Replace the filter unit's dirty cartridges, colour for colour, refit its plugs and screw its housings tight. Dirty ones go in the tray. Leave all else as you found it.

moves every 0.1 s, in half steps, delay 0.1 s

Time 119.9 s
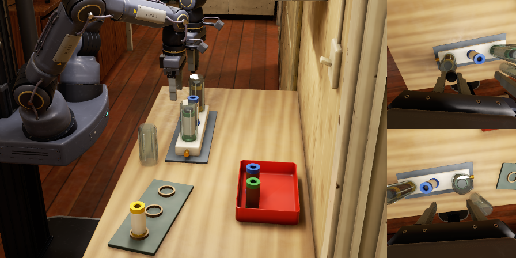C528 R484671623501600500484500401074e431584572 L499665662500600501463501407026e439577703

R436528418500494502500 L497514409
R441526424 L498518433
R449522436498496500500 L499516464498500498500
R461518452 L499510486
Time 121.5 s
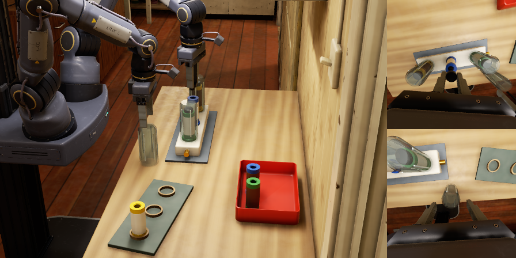C528 R465679598500600500488500401074e410578563 L498670641500600500463500407026e445581691

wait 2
R498498500
hold
R498504500 L498504500
R498516500 L498514502
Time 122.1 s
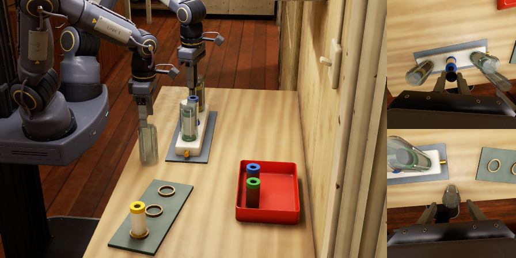C528 R466679598500600500488500401074e410578563 L498670641500600500463500407026e445581691

R498534500 L500524502
R498554500 L500528502
R496562503 L498528502
R498558502 L498526502
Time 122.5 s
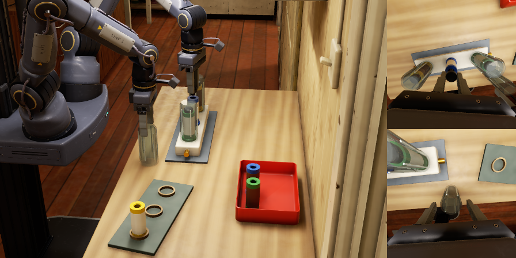C528 R465688598500600500488500401074e415580562 L499675641500600500463500407026e447582690

R498544502 L498524500
R498524500 L498524500
R498510500 L496526501
L498528500
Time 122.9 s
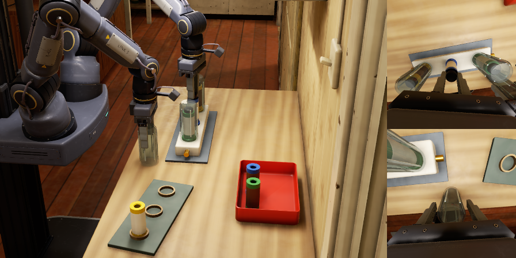C528 R465696598500600500488500401074e422583561 L499679641501600500463500407026e449583689

L498526502
R500500500
L496524503
L496516503
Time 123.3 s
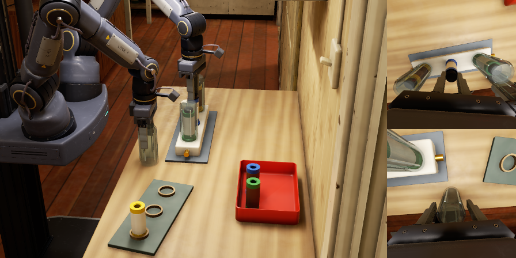C528 R465697598500600500488500401074e423584561 L499680641501600500463500407026e449583689

L496508503
L496500501
R498498502500500500460 L496496501
R498498502500500500460
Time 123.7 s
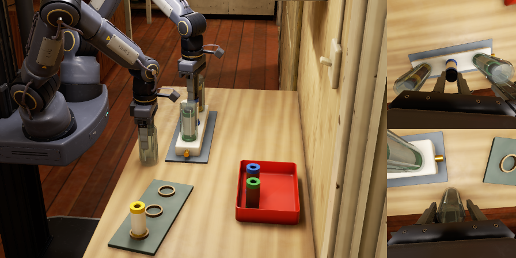C528 R466697598500600500488500401074e423584561 L499680641501600500463500407026e449583689

R498498500500500500460
hold
R498498500500500498460
R496498501500500498460
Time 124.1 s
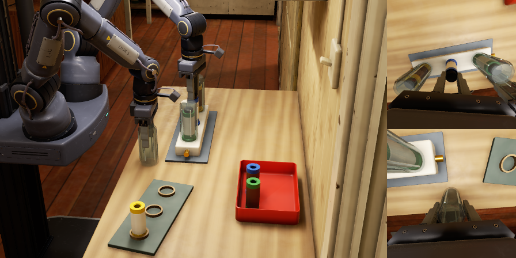C528 R466697598500600500488500401055e423584561 L499680641501600500463500407026e449583689

R496498503500500500490
R498500502500500500490
R500500500500500500490
R498498500
